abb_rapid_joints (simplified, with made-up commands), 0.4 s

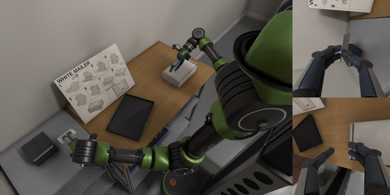R joints 19 5 101 66 -107 83, 512 -203 151, 22 38 -90, 10 -93 -37, 34, tips 0 -26 145, 12 25 147, -12 25 147. L joints 41 6 100 18 -84 -39, 577 499 182, 93 0 -37, -37 0 -93, 0, tips 0 7 144, 12 -5 146, -12 -6 146. Torso joints 751. Base. Camera 92 534 929, 40 -46 -79, -75 -66 1
T_ROB_R: MoveAbsJ [18.9,4.8,100.7,66.1,-107.3,83.1], v10, fine, tool0;
T_ROB_R: g_MoveTo 34.2;
T_ROB_R: Set_thumb [0.0,-26.2,145.4];
T_ROB_R: Set_index [11.5,24.9,146.8];
T_ROB_R: Set_middle [-11.5,25.3,146.6];
T_ROB_L: MoveAbsJ [41.4,6.4,99.6,18.1,-84.2,-39.4], v10, fine, tool0;
T_ROB_L: g_MoveTo 0.0;
T_ROB_L: Set_thumb [0.0,6.9,144.0];
T_ROB_L: Set_index [11.5,-5.4,146.3];
T_ROB_L: Set_middle [-11.5,-5.9,145.9];
Set_torso [750.5];
Set_base [0.0,0.0,0.0];

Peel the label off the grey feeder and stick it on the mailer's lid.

T_ROB_R: g_MoveTo 34.6;
T_ROB_R: Set_thumb [0.0,-26.4,145.5];
T_ROB_R: Set_index [11.5,25.3,146.9];
T_ROB_R: Set_middle [-11.5,25.2,146.7];
T_ROB_L: MoveAbsJ [31.0,-7.4,116.2,12.7,-86.7,-29.5], v300, fine, tool0;
T_ROB_L: Set_thumb [0.0,-2.9,139.1];
T_ROB_L: Set_index [11.5,3.8,142.4];
T_ROB_L: Set_middle [-11.5,3.7,141.5];
